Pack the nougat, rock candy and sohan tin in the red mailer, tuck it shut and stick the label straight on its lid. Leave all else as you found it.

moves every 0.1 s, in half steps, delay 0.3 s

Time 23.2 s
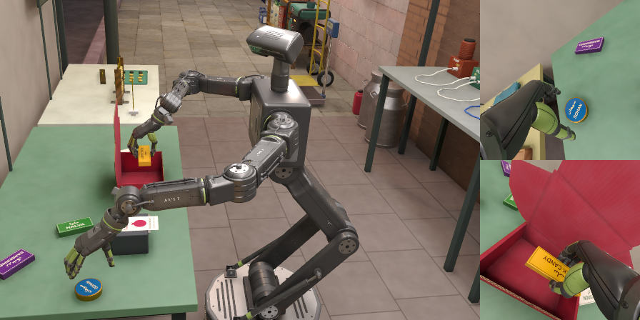C527 R422707657501600500402501479040t515518624i521573626m504573625r488573622l473569609e456661739 L413717510501600501593499536081t515498626i521402626m504402625r488398622l473403606e507662539

hold
hold
hold
R503496503
R504496506 L502494505
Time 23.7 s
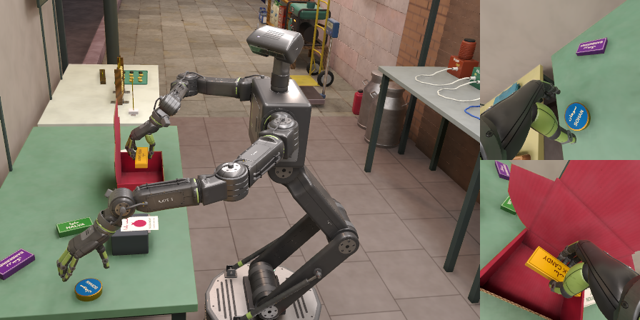C527 R422706655500600500402500481040t515518624i521573626m504573625r488573622l473569609e456661737 L411717509500600500593500537092t515507624i521399625m504399625r488398622l473403606e506662540

hold
hold
hold
R499518502 L503516503
R499544502 L501538507
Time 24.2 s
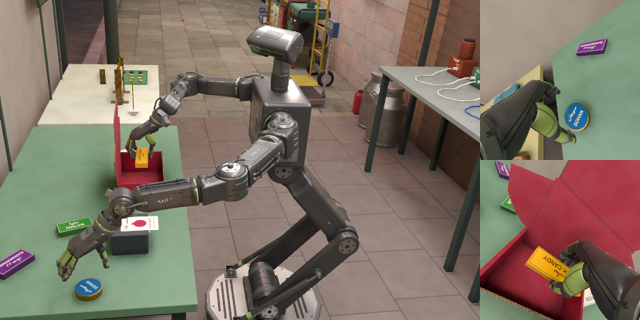C527 R422706655500600500402500481040t515518624i521573626m504573625r488573622l473569609e456661738 L411717510500600500593500537092t515507624i521399625m504399625r488398622l473403606e506662540

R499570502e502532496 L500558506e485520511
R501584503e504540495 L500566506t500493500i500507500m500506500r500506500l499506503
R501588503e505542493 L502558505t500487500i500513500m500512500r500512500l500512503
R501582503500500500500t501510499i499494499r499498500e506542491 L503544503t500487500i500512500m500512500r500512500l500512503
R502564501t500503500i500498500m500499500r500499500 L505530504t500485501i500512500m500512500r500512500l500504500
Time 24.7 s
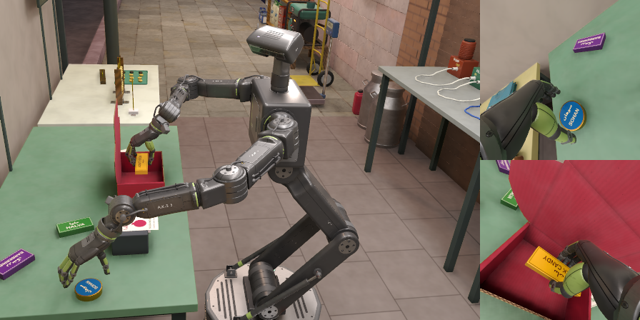C527 R421718655500600500402500481040t515518624i521573626m504573625r488573622l473569609e456668737 L410727510500600500593500537092t515507624i521399625m504399625r488399622l473403606e504666541

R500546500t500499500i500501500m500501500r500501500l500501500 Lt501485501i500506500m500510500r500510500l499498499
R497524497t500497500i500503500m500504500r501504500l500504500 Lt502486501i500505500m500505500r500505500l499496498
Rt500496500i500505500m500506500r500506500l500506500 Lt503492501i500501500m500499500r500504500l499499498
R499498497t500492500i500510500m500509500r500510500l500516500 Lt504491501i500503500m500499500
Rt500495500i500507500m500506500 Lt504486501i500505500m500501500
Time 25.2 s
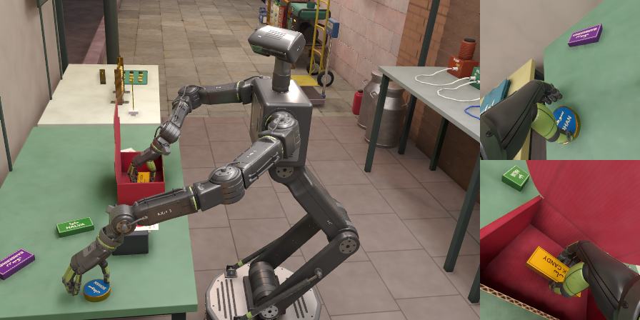C527 R422736656500600500402500481043t516516625i521574626m504574625r488573622l473569609e458676736 L411732512502600501593498537070t512501624i521416625m504417625r488416622l473418611e502668543

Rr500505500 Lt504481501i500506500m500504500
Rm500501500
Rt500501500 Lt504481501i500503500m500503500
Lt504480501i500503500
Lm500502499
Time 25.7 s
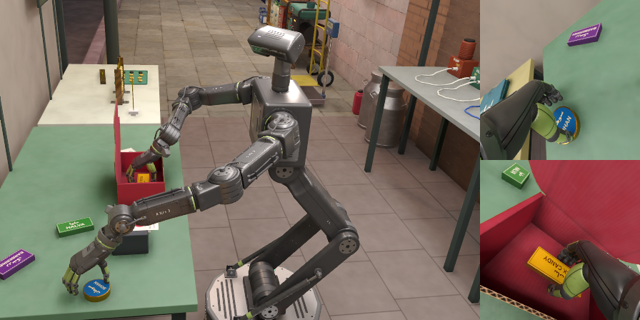C527 R422736656500600500402500481058t515510625i521583626m504582625r488584622l473585610e458676736 L410732512502600502593497537066t512501624i521422625m504418625r488419622l473417609e501668543

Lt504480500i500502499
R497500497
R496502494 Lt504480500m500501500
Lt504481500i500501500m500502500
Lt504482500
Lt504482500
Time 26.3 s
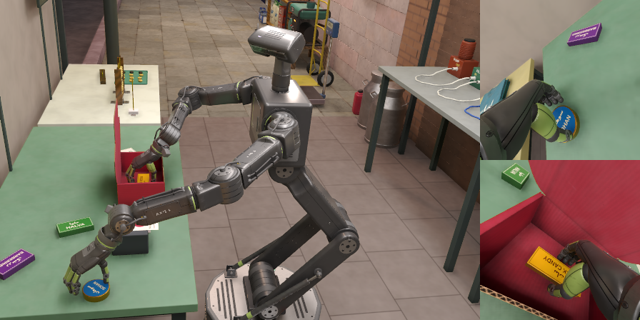C527 R422736655500600500402500481057t515511625i521583626m504583625r488584622l473586610e458676736 L411732512502600501593497537058t512497624i521426624m504422624r488419622l473417609e501668543

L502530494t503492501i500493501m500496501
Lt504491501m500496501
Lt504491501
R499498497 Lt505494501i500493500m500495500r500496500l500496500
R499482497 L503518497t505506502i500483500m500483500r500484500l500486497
